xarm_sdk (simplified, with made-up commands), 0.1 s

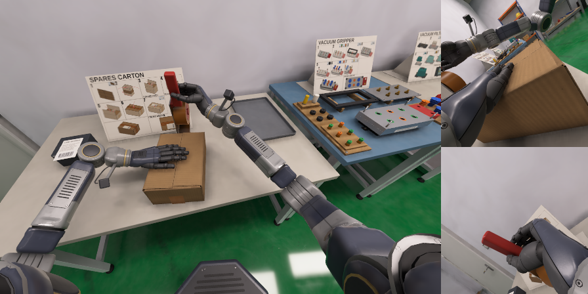R 637 127 1050, 0 98 20, 99 -3 16, 16, tips 13 29 124, 21 60 125, 4 61 125, -12 60 122, -28 60 110. L 472 183 811, 10 -45 -89, -18 87 -46, 29, tips 53 -105 74, 26 -144 96, 4 -154 102, -18 -145 97, -40 -123 85. Base. Head -3 47. Camera 112 -3 1319, 68 -4 -73, -5 -100 0
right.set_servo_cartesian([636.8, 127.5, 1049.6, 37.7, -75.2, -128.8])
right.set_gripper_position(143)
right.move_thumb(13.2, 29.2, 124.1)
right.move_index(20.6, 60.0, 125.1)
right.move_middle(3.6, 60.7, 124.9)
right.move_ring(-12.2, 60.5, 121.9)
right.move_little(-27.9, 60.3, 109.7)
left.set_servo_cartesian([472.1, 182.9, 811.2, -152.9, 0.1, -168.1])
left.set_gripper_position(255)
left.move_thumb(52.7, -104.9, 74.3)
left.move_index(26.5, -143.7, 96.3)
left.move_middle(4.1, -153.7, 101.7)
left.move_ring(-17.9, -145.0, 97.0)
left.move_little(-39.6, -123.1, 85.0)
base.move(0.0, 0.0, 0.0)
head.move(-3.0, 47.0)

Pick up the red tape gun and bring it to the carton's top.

right.set_servo_cartesian([620.2, 129.2, 1051.0, 17.0, -77.6, -108.2])
right.set_gripper_position(9)
right.move_thumb(12.5, 59.6, 111.9)
right.move_index(20.3, 43.4, 118.7)
right.move_middle(4.6, 52.9, 121.6)
right.move_ring(-11.7, 55.8, 120.2)
right.move_little(-28.1, 57.7, 109.2)
left.set_servo_cartesian([472.7, 183.7, 803.5, -153.9, 0.3, -168.0])
left.set_gripper_position(222)
left.move_thumb(49.9, -105.4, 75.2)
left.move_index(26.7, -141.1, 99.0)
left.move_middle(4.4, -149.4, 106.5)
left.move_ring(-17.7, -144.0, 99.1)
base.move(0.1, 0.1, 0.0)
